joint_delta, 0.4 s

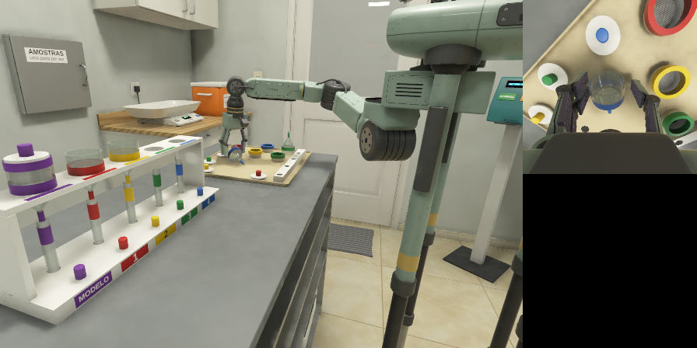R joints 49 104 -87 88 -81 90 -120, 803 -43 49, 9 -4 -99, -35 -94 0, 70. Torso joints 618. Base. Camera 22 837 343, 56 -77 -32, -80 -59 2

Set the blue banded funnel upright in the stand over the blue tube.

R472492498434537542462500 B500500500
